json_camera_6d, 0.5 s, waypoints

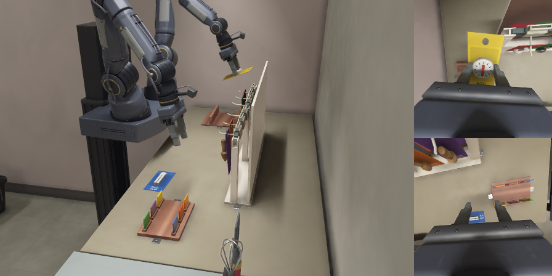R -87 1 1237, 24 92 31, -30 38 -88, 54. L 143 -321 1814, 40 86 31, -33 45 -83, 48. Base. Camera 717, 0 -92 -40
{"right": {"position": [-0.087, 0.001, 1.237], "rotation": [0.922, -0.120, -0.369, -0.302, 0.377, -0.876], "gripper": 0.054}, "left": {"position": [0.143, -0.321, 1.814], "rotation": [0.857, -0.228, -0.462, -0.327, 0.453, -0.829], "gripper": 0.048}, "base": [0.000, 0.000, 0.000]}

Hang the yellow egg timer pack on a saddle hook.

{"right": {"position": [-0.088, 0.002, 1.236], "rotation": [0.921, -0.120, -0.370, -0.302, 0.379, -0.875], "gripper": 0.054}, "left": {"position": [0.143, -0.322, 1.813], "rotation": [0.856, -0.229, -0.463, -0.326, 0.456, -0.828], "gripper": 0.044}, "base": [-0.027, -0.146, -0.117]}
